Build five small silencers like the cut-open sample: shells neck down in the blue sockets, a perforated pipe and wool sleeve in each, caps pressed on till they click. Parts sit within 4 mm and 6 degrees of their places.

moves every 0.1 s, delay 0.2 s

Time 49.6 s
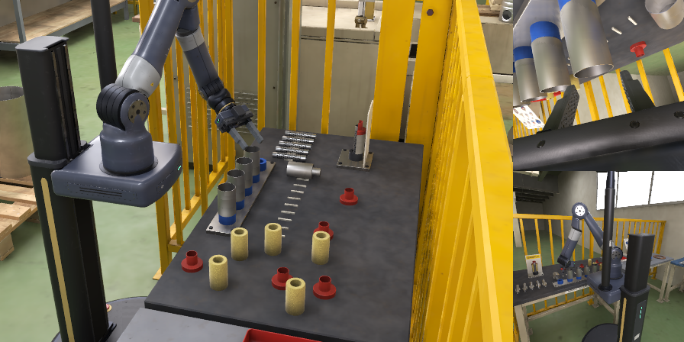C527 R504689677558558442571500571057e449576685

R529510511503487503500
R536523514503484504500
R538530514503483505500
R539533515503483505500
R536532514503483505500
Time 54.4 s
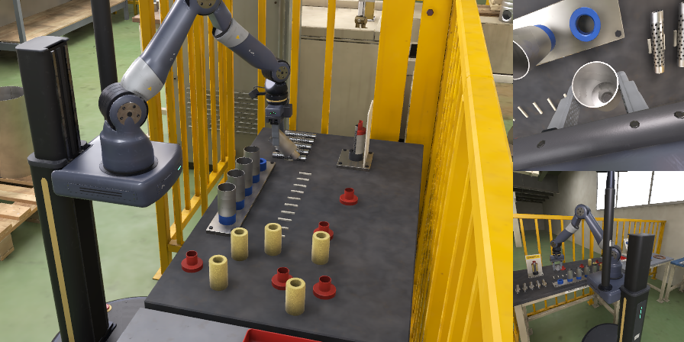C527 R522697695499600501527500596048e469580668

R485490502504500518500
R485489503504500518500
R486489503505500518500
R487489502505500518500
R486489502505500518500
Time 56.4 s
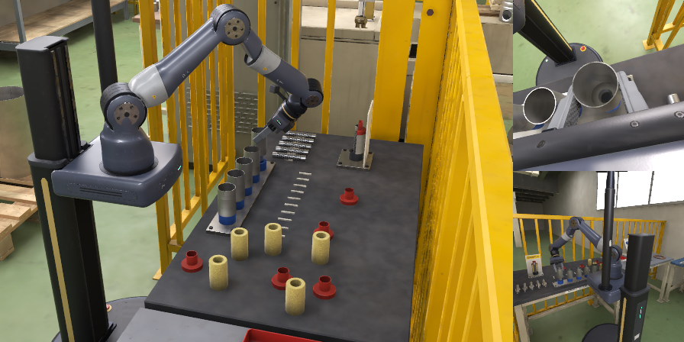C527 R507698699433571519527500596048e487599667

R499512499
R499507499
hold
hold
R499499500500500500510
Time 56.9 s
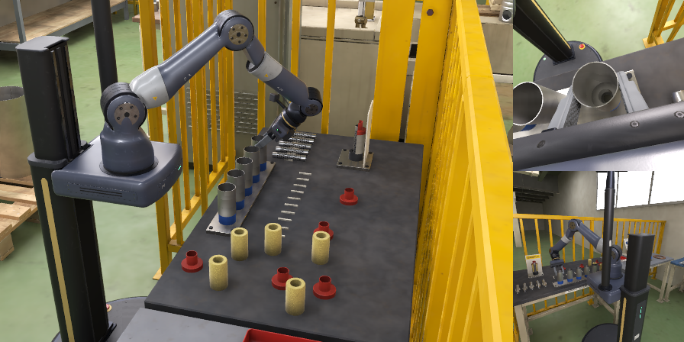C527 R507703699433571519527500596048e489603668

R499499500500500500509
hold
hold
hold
hold
R499498499
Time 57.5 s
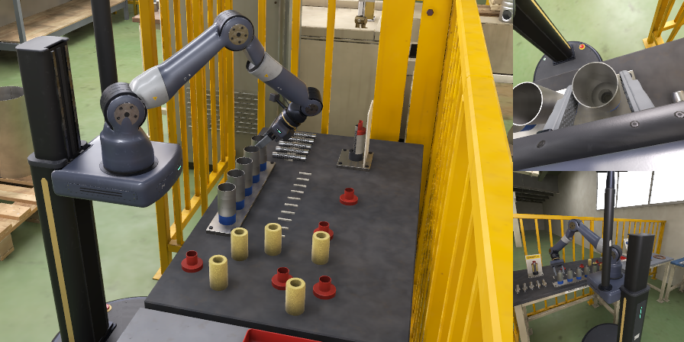C527 R507703699432571519527500596057e489603668

R499493499
R499485499
R500472500500500499500
R500461501499500497500
R501456503498500494500
R502458506498500491479
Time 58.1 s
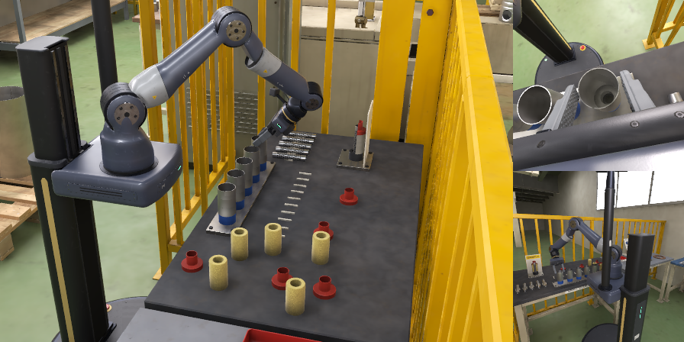C527 R507695699433572519527500596057e485595667

R504468509497500487500
R505481510496500484500
R506494511495500483500
R506503512495499482500
R506511512496499481500
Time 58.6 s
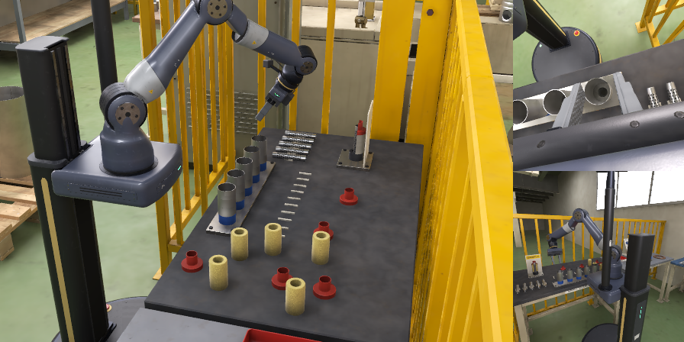C527 R510678704451586514527500596036e472582667

R507515511496500481500
R507518511495500482500
R508521512495500481500
R507523512495500481500
R507524511495500481500
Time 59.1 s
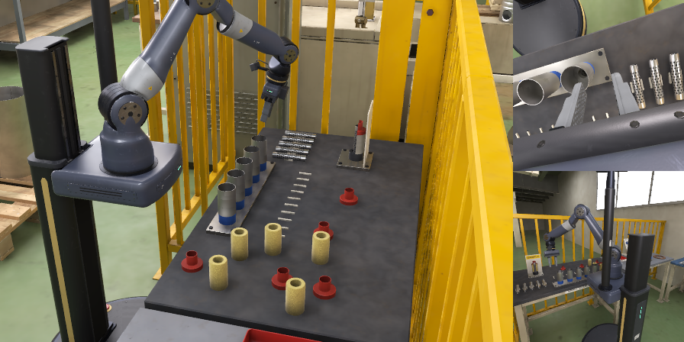C527 R514686710483598505526500597036e465579673

R507524511495500481500
R507524511496500481500
R507523511496500481500
R508523512495500481500
R507523512495500481500
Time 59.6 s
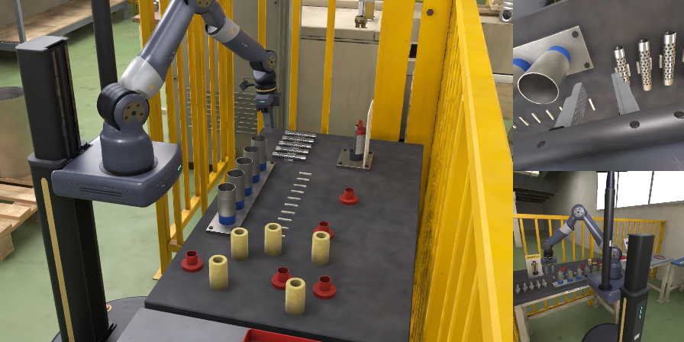C527 R518699717517598495526500596036e462582683

R507523511496500481500
R506521510496500482500
R506518509496500485500
R504512507497500489500
R502507504499500492500
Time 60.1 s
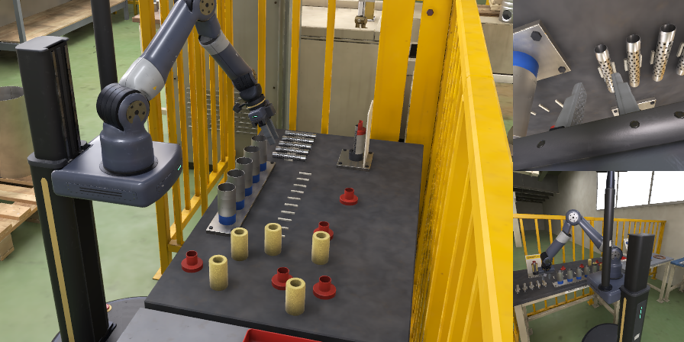C527 R522712723548587487526500596036e462592696

R501502502
hold
hold
hold
hold
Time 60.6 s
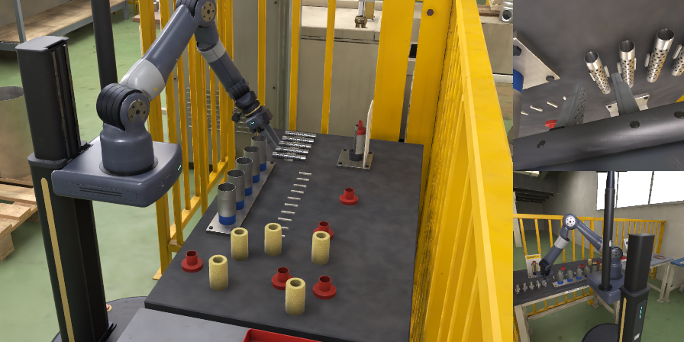C527 R523714725556582485526499596036e462595699

R500500499
R500500498
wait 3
R500508500499500500500
R500516500
R500520499
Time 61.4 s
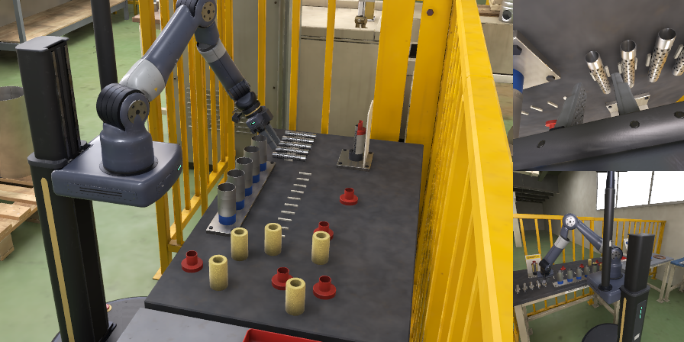C527 R524716725556582485526500596036e462596700

R499519499
R500513499
R500505499500500500464
R500501499
R499500500
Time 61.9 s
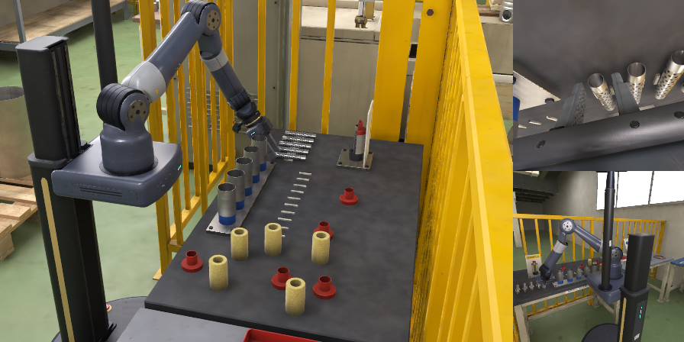C527 R524724725556582484526500596033e465602703

hold
hold
hold
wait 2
R499493499
R499485498
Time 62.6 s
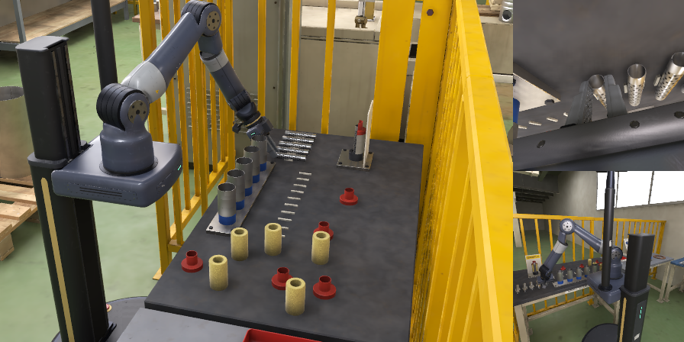C527 R524724725556582484526501596018e465602703

R498472496501500501500
R497462492501500503500
R495456484501499506500
R492454477502499509500
R489457470503498512500
